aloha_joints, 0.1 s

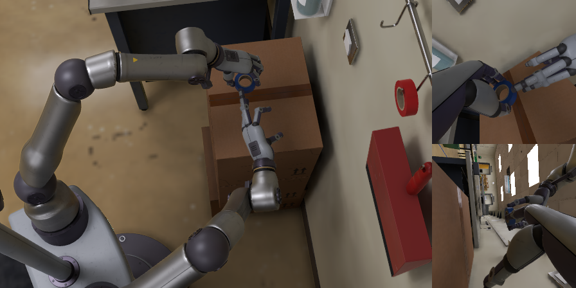R joints -13 57 95 -61 -56 -33, 679 99 941, 76 51 -40, -28 81 52, 106, tips 17 -12 136, 30 130 130, 5 169 113, -14 75 133. L joints -11 33 80 -24 36 5, 646 214 1003, 0 1 -100, -97 26 0, 53, tips 12 -40 138, 28 -109 138, 5 -109 140, -19 -129 130. Camera 282 -422 2342, 15 34 -93, 89 -46 -2
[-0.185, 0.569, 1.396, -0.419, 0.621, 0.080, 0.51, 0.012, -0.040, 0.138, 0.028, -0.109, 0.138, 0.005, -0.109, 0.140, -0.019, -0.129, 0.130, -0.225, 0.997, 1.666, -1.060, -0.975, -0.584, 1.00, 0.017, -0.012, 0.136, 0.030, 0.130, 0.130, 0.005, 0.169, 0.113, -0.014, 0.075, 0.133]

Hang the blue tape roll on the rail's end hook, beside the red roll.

[-0.185, 0.569, 1.396, -0.418, 0.621, 0.079, 0.37, 0.016, -0.067, 0.128, 0.026, -0.095, 0.141, 0.005, -0.092, 0.140, -0.019, -0.129, 0.130, -0.245, 1.022, 1.622, -1.050, -0.962, -0.578, 1.00, 0.016, -0.012, 0.136, 0.030, 0.130, 0.131, 0.005, 0.169, 0.113, -0.014, 0.075, 0.133]
